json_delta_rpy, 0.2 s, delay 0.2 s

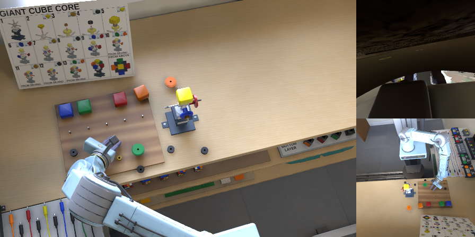R 567 229 26, 59 -62 -52, 72 69 -1, 22. Base. Camera 82 234 1336, 36 -16 -92, -28 -96 6

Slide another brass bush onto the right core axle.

{"arm": {"grip": 0.00}}
